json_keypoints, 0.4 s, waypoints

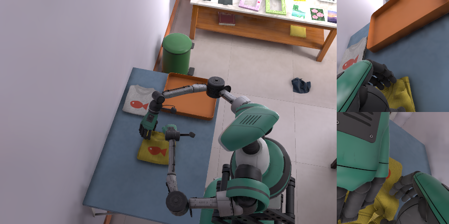R 599 -146 44, 0 0 -100, 26 97 1, 48, tips 15 15 125, 21 78 125, 4 79 125, -13 79 122, -27 81 110. L 480 -143 43, 0 0 -100, -27 96 0, 48, tips 15 -15 124, 21 -78 125, 4 -78 125, -13 -79 122, -27 -81 109. Base. Camera 347 862 1705, 9 -57 -81, -98 -21 4
{"right": {"points": [598.3, -146.6, 164.5, 589.9, -179.0, 44.3, 607.3, -113.1, 44.7], "thumb": [14.8, 15.2, 124.6], "index": [21.1, 78.2, 125.4], "middle": [3.7, 78.6, 125.0], "ring": [-12.5, 79.3, 121.6], "little": [-27.1, 80.8, 109.5]}, "left": {"points": [480.0, -142.9, 162.7, 470.8, -110.5, 42.7, 489.0, -175.6, 42.7], "thumb": [14.7, -15.5, 124.3], "index": [21.2, -78.1, 125.4], "middle": [3.9, -78.2, 125.2], "ring": [-12.7, -79.0, 122.0], "little": [-27.4, -80.8, 109.4]}, "base": [0.0, 0.0, 0.000]}

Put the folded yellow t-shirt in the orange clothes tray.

{"right": {"points": [598.4, -146.1, 155.5, 590.5, -179.4, 35.6, 607.9, -113.4, 35.5], "thumb": [14.9, 14.8, 124.5], "index": [21.0, 78.5, 125.4], "ring": [-12.6, 79.1, 121.6], "little": [-27.1, 80.6, 109.5]}, "left": {"points": [479.6, -141.8, 153.7, 470.4, -109.3, 33.7, 488.7, -174.4, 33.8], "thumb": [14.5, -15.6, 124.3], "index": [21.1, -77.9, 125.5], "middle": [3.9, -78.4, 125.2], "ring": [-12.7, -78.8, 122.0], "little": [-27.3, -80.9, 109.1]}}
